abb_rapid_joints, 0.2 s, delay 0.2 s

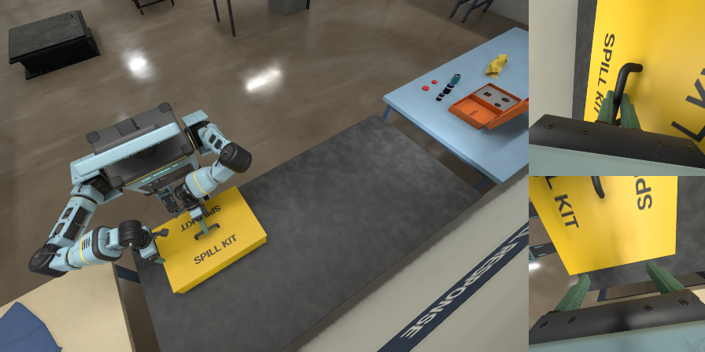R joints 121 38 -78 115 100 -102 -12, 432 -146 1017, -1 0 -100, 100 1 -1, 99. L joints 141 11 -122 137 47 -83 45, 428 49 936, 73 -4 -68, -68 0 -73, 13. Torso joints 403. Base. Camera 909 141 1973, -48 23 -85, 52 86 -6
T_ROB_R: MoveAbsJ [120.7,38.1,-78.0,114.9,99.6,-101.7,-12.2], vmax, fine, tool0;
T_ROB_R: g_MoveTo 98.6;
T_ROB_L: MoveAbsJ [141.0,10.8,-121.6,136.6,47.0,-83.2,44.6], vmax, fine, tool0;
T_ROB_L: g_MoveTo 13.4;
Set_torso [402.8];
Set_base [0.0,0.0,0.0];

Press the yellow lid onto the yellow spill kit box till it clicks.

T_ROB_R: MoveAbsJ [120.7,38.1,-78.0,114.8,99.6,-101.7,-12.3], vmax, fine, tool0;
T_ROB_L: MoveAbsJ [139.6,10.2,-122.5,136.2,45.5,-83.5,45.2], vmax, fine, tool0;
T_ROB_L: g_MoveTo 7.8;
